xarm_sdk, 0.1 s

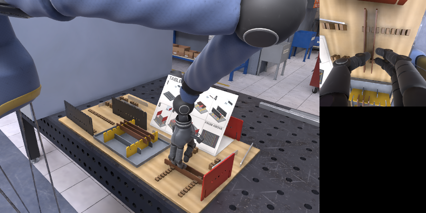R 408 -597 87, 10 -3 -99, -94 34 -10, 11, tips 0 -17 176, 15 16 178, -15 16 178. Base. Camera -389 -810 725, 83 34 -44, 38 -92 2
arm.set_servo_cartesian([407.8, -597.4, 86.9, -174.0, 0.2, -109.7])
arm.set_gripper_position(62)
arm.move_thumb(0.0, -17.4, 176.2)
arm.move_index(15.2, 16.4, 178.0)
arm.move_middle(-15.2, 16.2, 178.4)
base.move(0.0, 0.0, 0.0)

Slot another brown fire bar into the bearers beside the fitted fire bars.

arm.set_servo_cartesian([406.6, -603.9, 76.7, -173.9, 0.1, -109.7])
arm.set_gripper_position(63)
arm.move_thumb(0.0, -17.0, 176.4)
arm.move_index(15.2, 16.5, 178.0)
arm.move_middle(-15.2, 16.1, 178.4)
